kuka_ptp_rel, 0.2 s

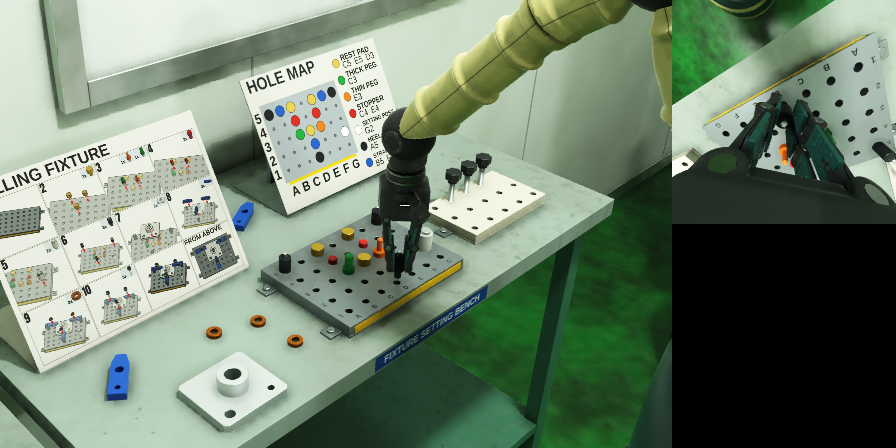R joints 159 -2 -14 120 10 -41 -131, 609 -327 82, 0 0 -100, 93 36 0, 18. Torso joints 480. Camera 290 883 913, 29 -80 -53, -93 -36 3

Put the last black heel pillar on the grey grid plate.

PTP_REL {A1 -0.28, A2 -0.12, A3 0.14, A4 0.09, A5 0.14, A6 0.36, A7 0.05}
GRIP(0.0)
